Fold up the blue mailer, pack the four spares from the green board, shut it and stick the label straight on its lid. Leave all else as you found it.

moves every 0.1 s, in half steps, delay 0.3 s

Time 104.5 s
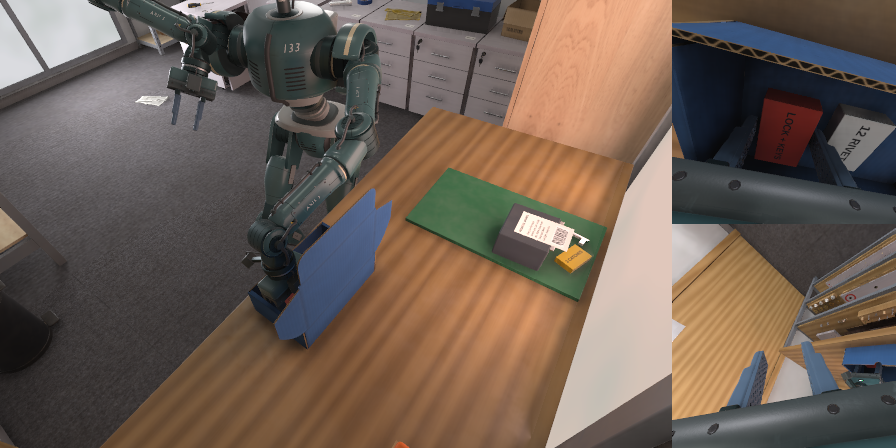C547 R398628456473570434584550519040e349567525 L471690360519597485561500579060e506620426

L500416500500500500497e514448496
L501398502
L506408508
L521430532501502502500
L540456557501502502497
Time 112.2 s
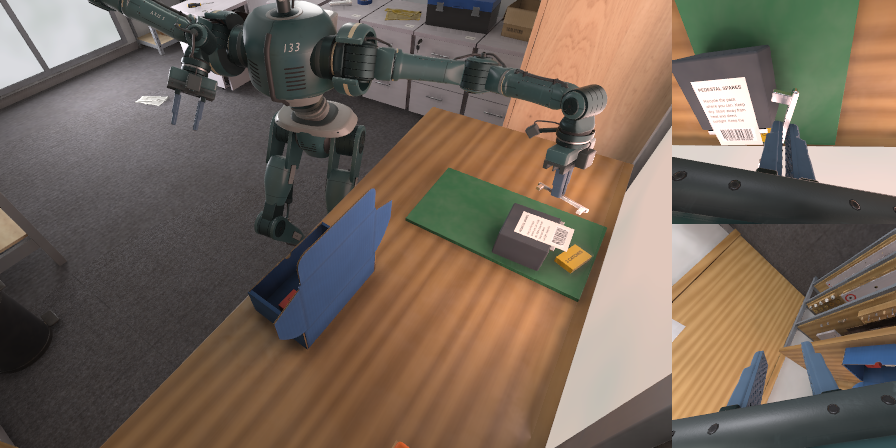C547 R398628456473570434584550519040e349567525 L621659414505598483582506556005e588621490

L383504508504532502500e499514510
L383502508501530502500
L383502508501530502500
L385502507502532503500
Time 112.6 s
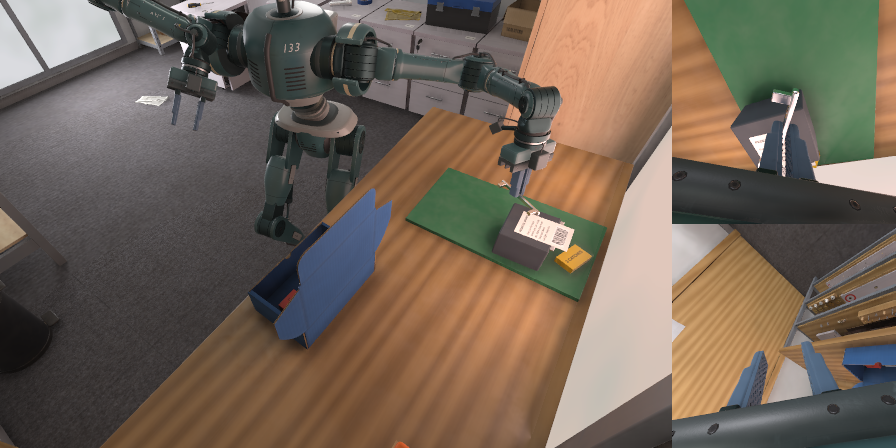C547 R398628456473570434584550519040e349567524 L597659416501599484593504536005e589623497

L385504507502532503500e499496484
L385504507501532502500e497498473
L386502506501530502500
L385500507501532502500
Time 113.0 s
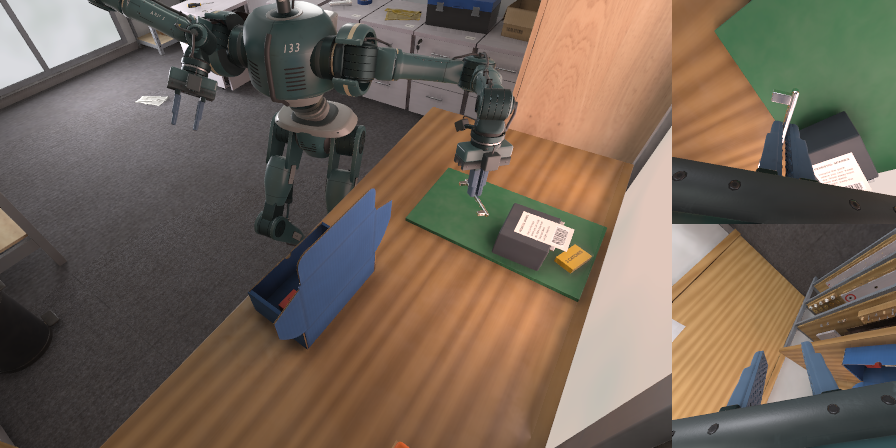C547 R398628456473570434584550519040e349567525 L575659417498599485598505518005e589624498

L386502509501532502500
L388502509499530503500
L387500508499530503500
L387500508499532503500
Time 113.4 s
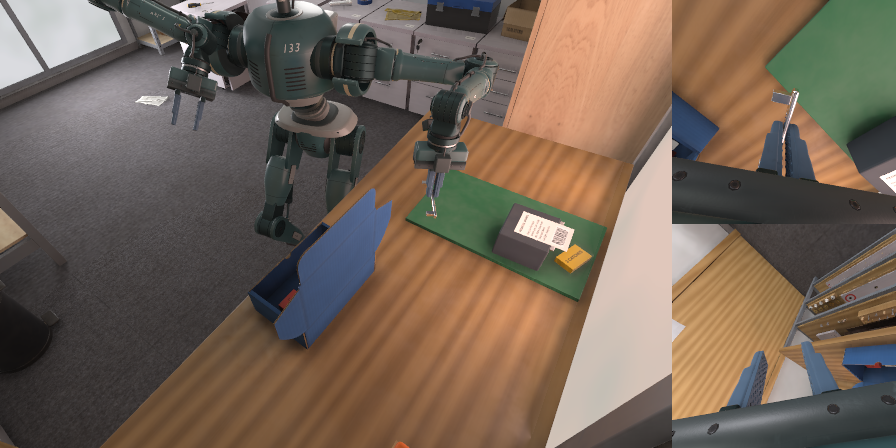C547 R398628456473570434584550519040e349567525 L548660419494599487599505491005e589622491

L388502505499530503500
L390502501498528504500
L396502488497528502500
L405502469498524501500e449468416
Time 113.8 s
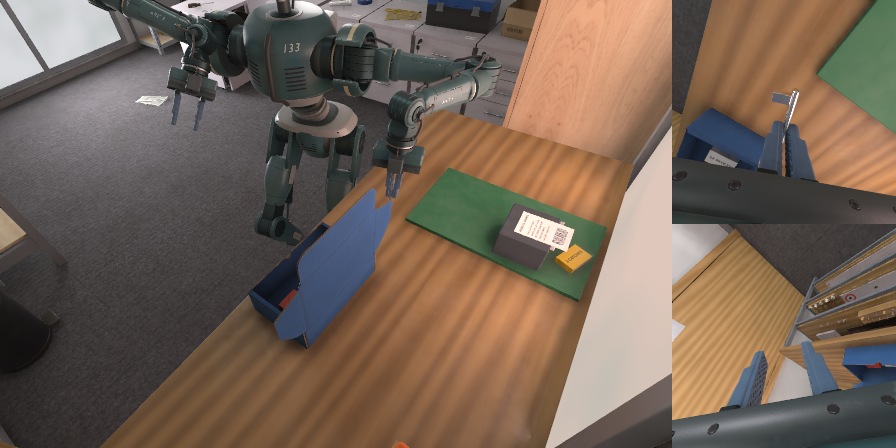C547 R398628456473570434584550519040e349567525 L524660421490599489595506469005e586616478

L415504448499520503500e440466417
L424504428499516503500e434468422
L432506408498512501500e430476427
L438508395497510502500e423482431
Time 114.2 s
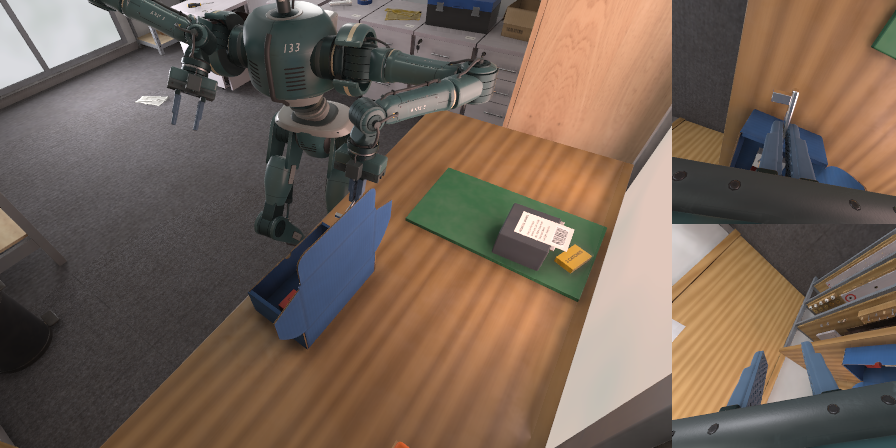C547 R398628456473570434584550519040e349567525 L502661416487599490587507452005e577610460

L441510390497508502500
L444510386498508501500
L445510388497508499500
L449516397497508499500
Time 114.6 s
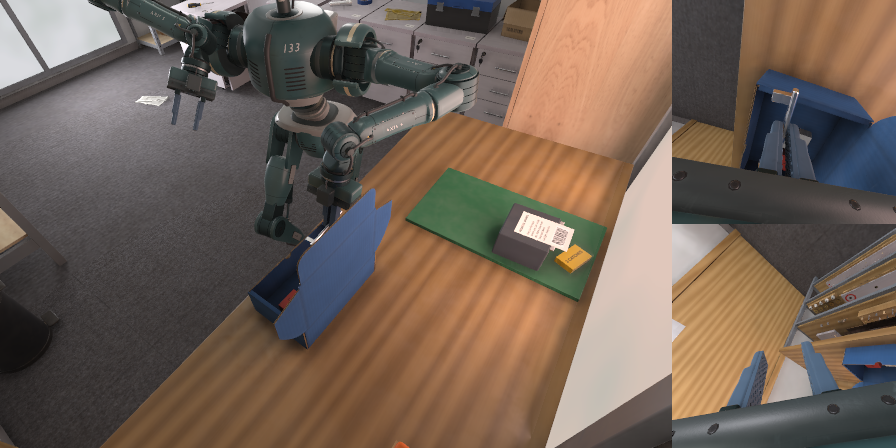C547 R398628456473570434584550519040e349567525 L487663396485598491582507444005e561604444

L466538427
L481560457498502501500e458522484
L496574479
L502572492
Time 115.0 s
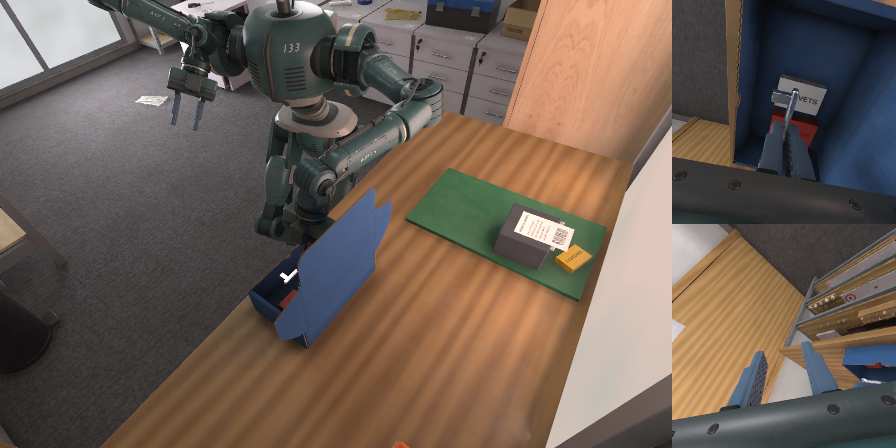C547 R398628456473570434584550519040e349567525 L476666374484598491579507439005e541605432

L503556498
L502536499500500500510
L500516500
hold
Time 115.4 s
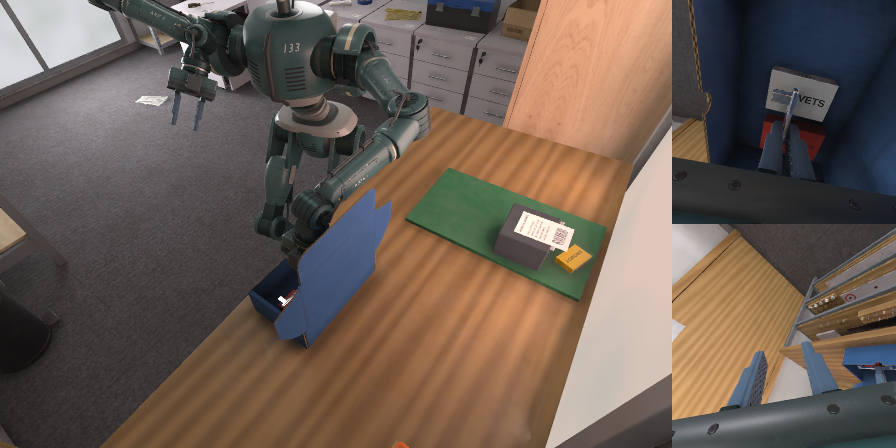C547 R398628456473570434584550519040e349567525 L474681370484598491578507438005e534611429

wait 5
L503500501
hold
hold
hold
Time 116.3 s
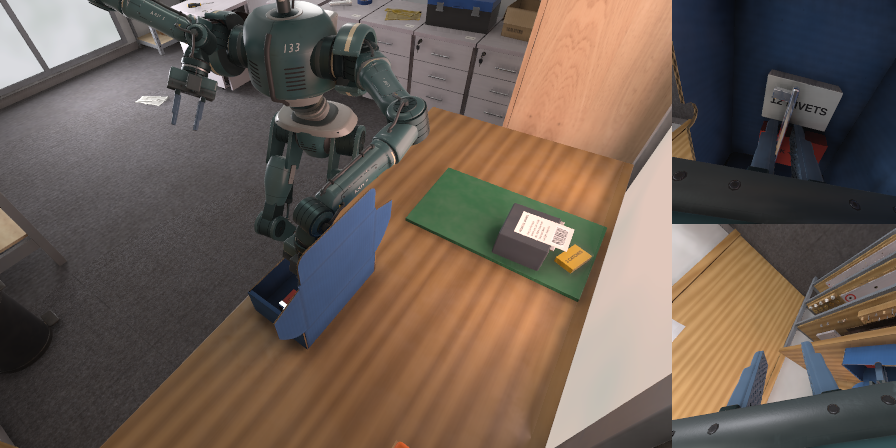C547 R398628456473570434584550519040e349567525 L474684370484598491578507438015e534614429

L500458500500500500497
L501416502
L506406513498498501500e524454511
L515426531
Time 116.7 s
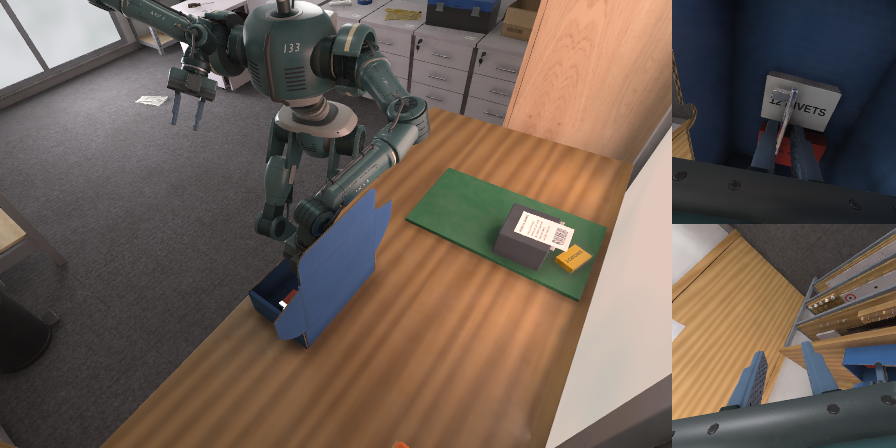C547 R398628456473570434584550519040e349567525 L475684371484598491578507438015e534614429

L531454558500494500500
L546478584498490501500
L555490601497490499500
L553492602498490501500e588498557
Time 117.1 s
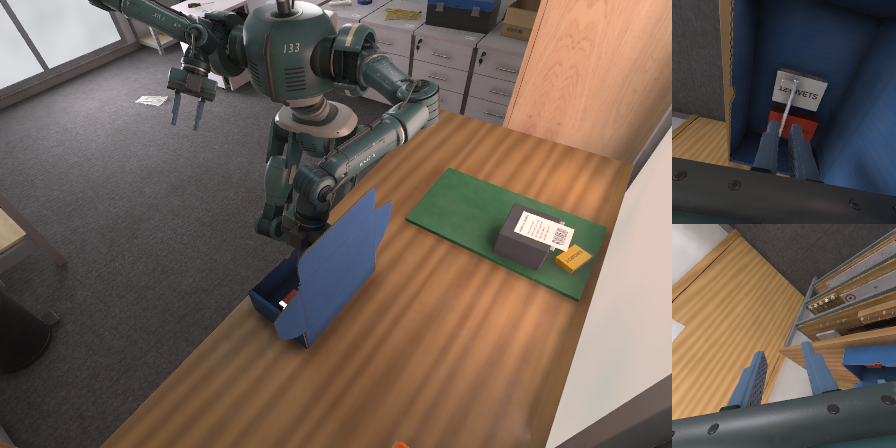C547 R398628456473570434584550519040e349567525 L477666375484598489579507439012e539606431

L553492602500490500500
L555492601500490500500
L557492594498488501500
L565494584497484502500
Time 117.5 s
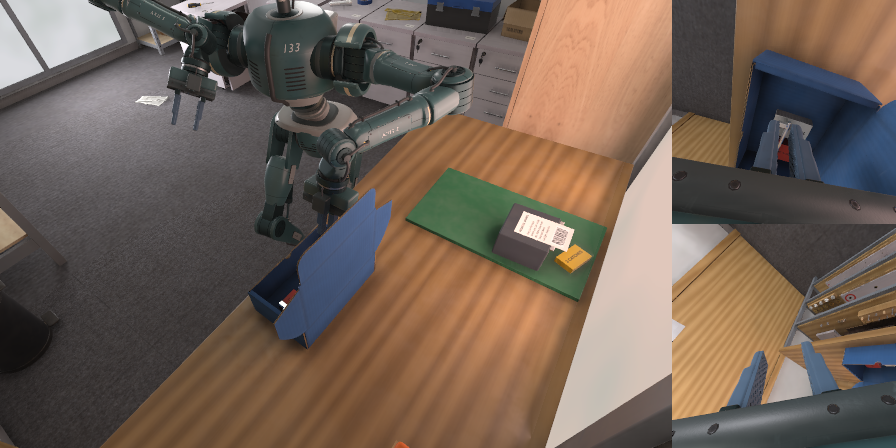C547 R398628456473570434584550519040e349567525 L488663396484598486584506445012e558604442

L576496565496480501500
L588498545494474502497
L603500521493468504500
L614502501492462506500e545548612
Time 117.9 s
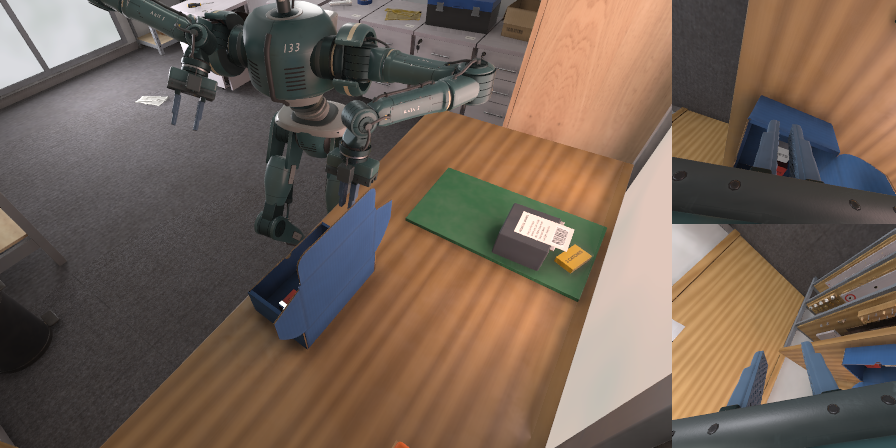C547 R398628456473570434584550519040e349567525 L499661413485597483588505453012e574609457

L622506489490460507500e531548609
L625506482488458508500e521542604
L627506481487458509500e510536594
L627504481488458511503e503536584
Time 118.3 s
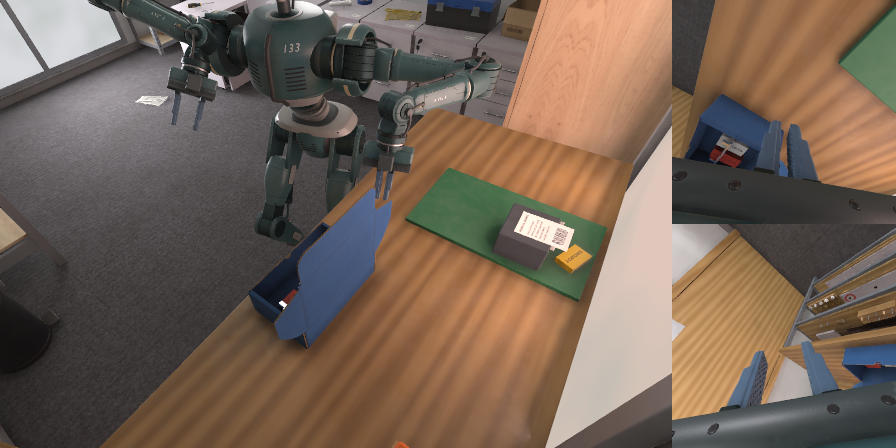C547 R398628456473570434584550519040e349567525 L523661419487595472597507477009e586617480

L625504479487460513503e497532572
L625504479486460514503e493528562
L628504480486460514497e492526549
L627504481486462514500e492524534
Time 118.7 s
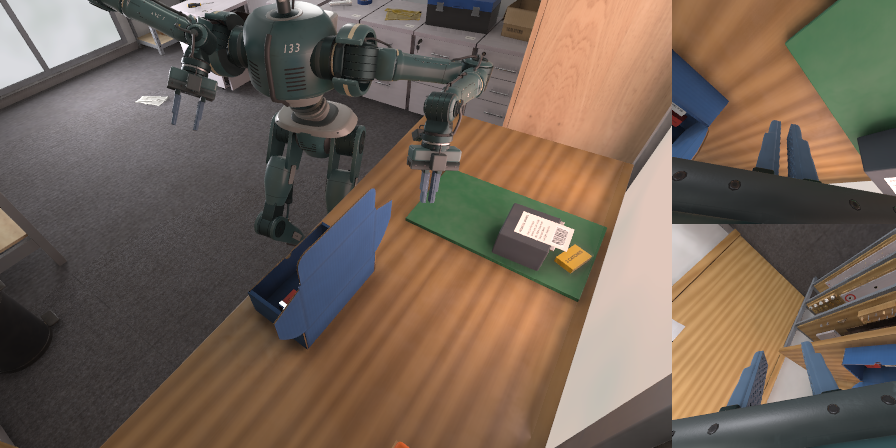C547 R398628456473570434584550519040e349567525 L551662415490591460599514507012e589626501

L627504481485462517497e492524524
L625504479484462520500e493522512
L625504479484462520497e494518499
L625504479484464520500e496516491
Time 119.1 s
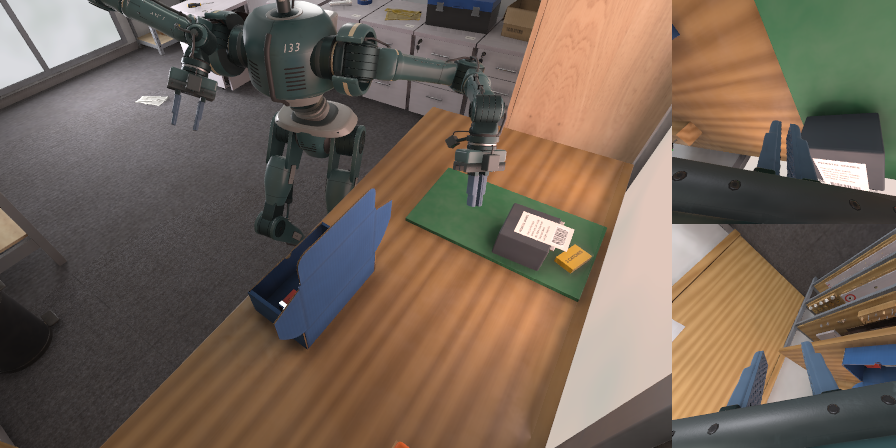C547 R398628456473570434584550519040e349567525 L578663411493585449590527533004e587632512

L625504479484464523500e497516478
L625502479482464524500
L624502478482466524500
L620506475485470524500
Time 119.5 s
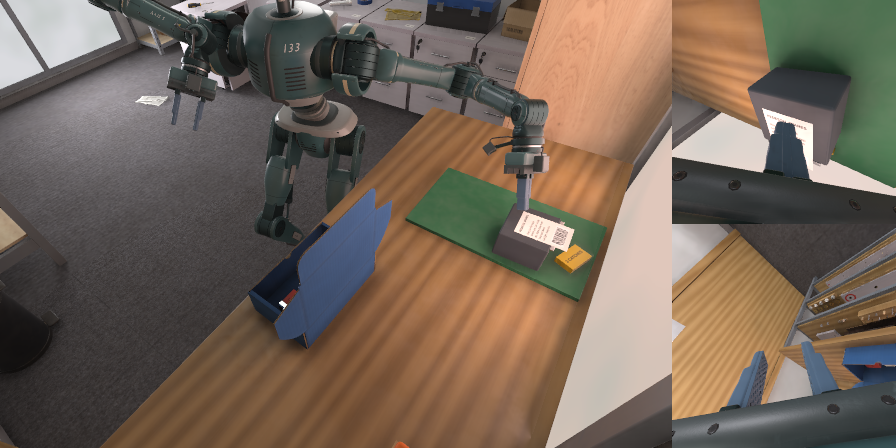C547 R398628456473570434584550519040e349567525 L605664407496578438573545552000e586636512

L598516466487476520500
L568528455490482514500
L536542442494490509500
L511548437
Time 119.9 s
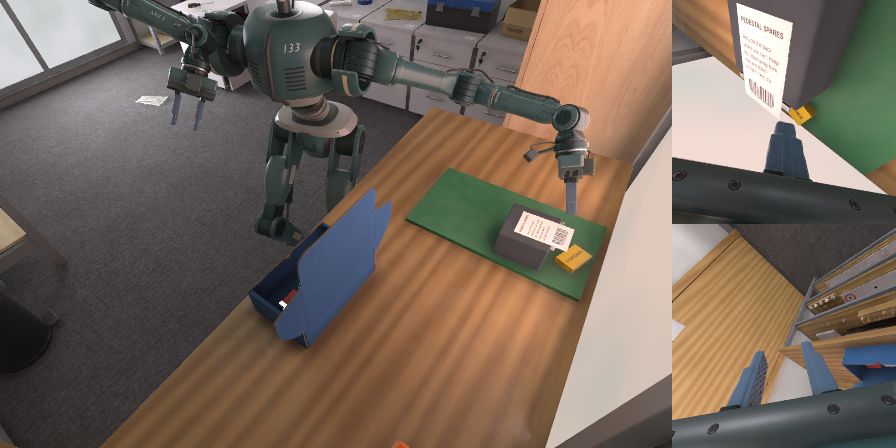C547 R398628456473570434584550519040e349567525 L632666402499570428549563560000e586637503

L501528458
L501506483501500497500
hold
hold
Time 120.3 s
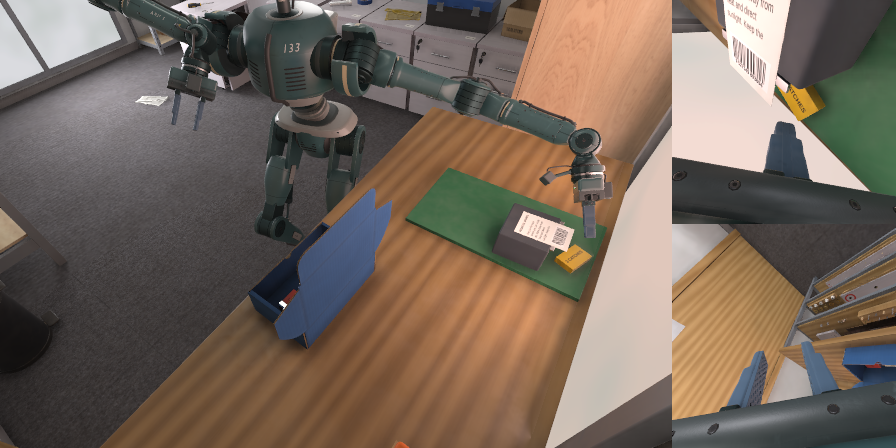C547 R398628456473570434584550519040e349567525 L638675391499567426542568560000e585634486

L499500498
hold
L495508496
L489526488
L488536486
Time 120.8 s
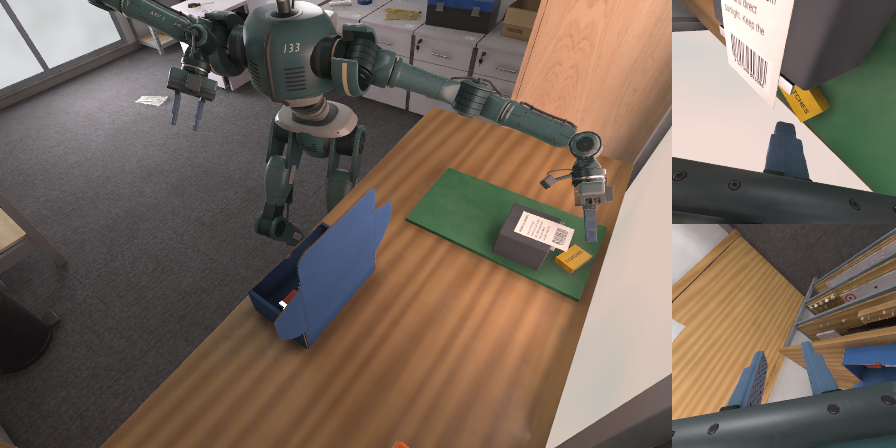C547 R398628456473570434584550519040e349567525 L639675390500567426542567561000e585634483

L493532490
L498520497
L499508498
hold
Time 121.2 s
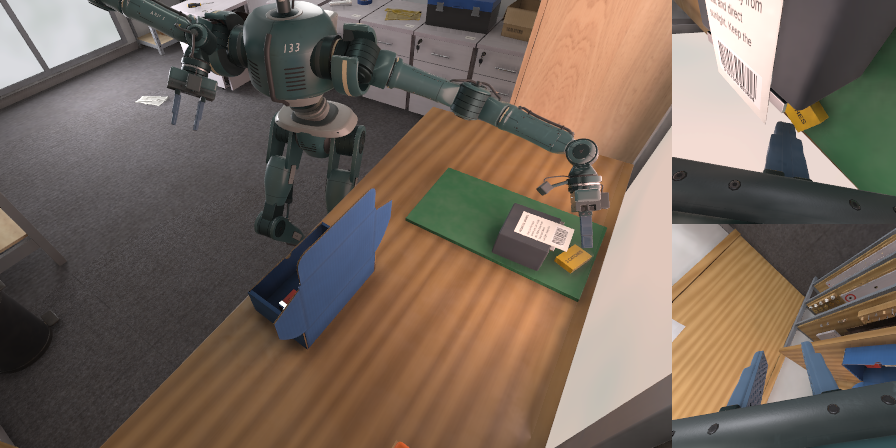C547 R398628456473570434584550519040e349567525 L637679389500567426542567561000e584635482

hold
hold
L500500500
L500502500
L500504500
